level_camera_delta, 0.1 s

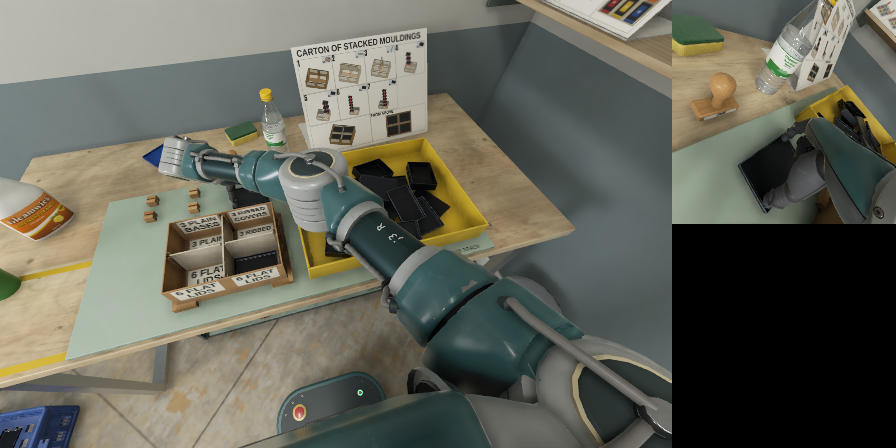R -237 548 480, 1 100 1, 74 -2 67, 56, tips 13 -3 125, 22 92 126, 6 44 74, -10 40 66, -22 39 60. Base. Camera 576, 0 83 56, 100 0 0

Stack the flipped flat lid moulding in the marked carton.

R500498500500500500513t501492498i500508498m500500500r500500500l500501500 B500500500
